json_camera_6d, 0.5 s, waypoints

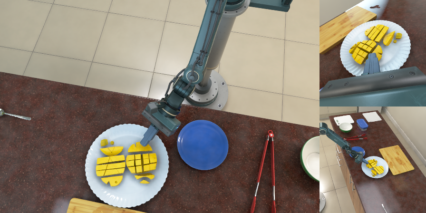R -47 112 921, -54 78 30, -74 -62 26, 0. Camera 947, 0 -38 -93
{"arm": {"position": [-0.047, 0.112, 0.921], "rotation": [-0.391, 0.085, -0.916, -0.743, -0.617, 0.260], "gripper": 0.000}}

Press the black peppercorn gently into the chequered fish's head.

{"arm": {"position": [-0.017, 0.060, 0.880], "rotation": [-0.391, 0.086, -0.916, -0.743, -0.618, 0.259], "gripper": 0.075}}
